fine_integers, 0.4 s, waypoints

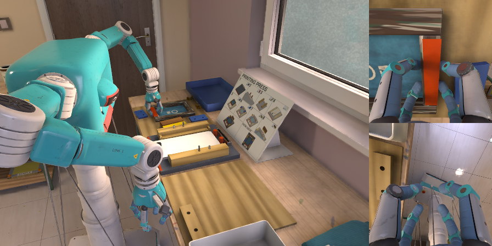R 272 -440 122, 0 0 -100, -94 34 0, 40, tips 0 -27 123, 27 0 123, 0 27 123, -27 0 123. L 280 406 26, 1 0 -100, -56 -83 -1, 40, tips 0 26 124, 27 0 124, 0 -27 124, -26 0 124. Base. Camera 321 -985 703, 8 87 -48, 99 -11 -3
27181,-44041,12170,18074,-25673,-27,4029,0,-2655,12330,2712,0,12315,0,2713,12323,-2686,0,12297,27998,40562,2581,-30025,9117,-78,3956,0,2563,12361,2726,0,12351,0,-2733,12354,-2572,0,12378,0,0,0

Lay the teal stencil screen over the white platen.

27184,-44132,12187,18072,-25671,-29,4054,0,-2636,12252,2708,0,12324,0,2705,12332,-2717,0,12332,27998,40562,4181,-30023,9116,-81,1826,0,-702,10230,-1596,0,9151,0,1592,9155,1753,0,9093,8,2,-5
